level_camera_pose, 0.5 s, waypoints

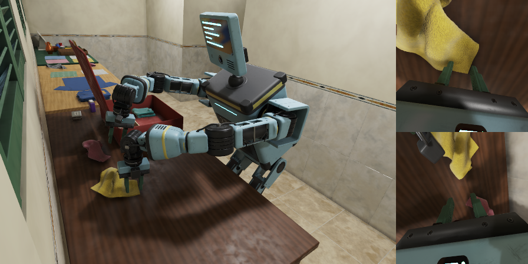R -318 505 877, -22 97 -9, -90 -24 -38, 39. L -214 630 726, -4 100 -2, 90 4 42, 41. Base. Camera 654, 3 45 89, 100 -6 0
R420626469478597491410476462039 L446658432496600498590504542041 B500500500

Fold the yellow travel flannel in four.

L446660432496600498590504543037
